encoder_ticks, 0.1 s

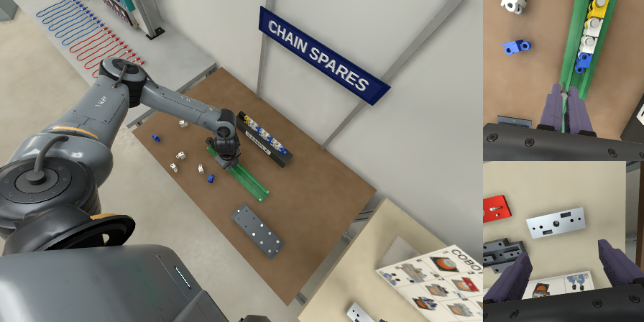R joints -59 123 0 107 -26 2 127, 340 -486 186, 0 0 -100, 0 100 0, 94. L joints 59 55 -99 102 -59 -24 43, 364 295 109, 0 -1 -100, 100 3 0, 11. Torso joints 673. Base. Head 47 69. Camera 198 41 920, 25 27 -93, 73 -68 0
1382,3452,2052,3264,1751,2067,3493,94,2715,2670,925,3207,1382,1778,2541,11,673,0,0,2048,2581,2830

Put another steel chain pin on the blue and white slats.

1382,3452,2052,3264,1751,2066,3494,94,2719,2695,933,3152,1399,1820,2469,0,673,0,0,2048,2581,2830
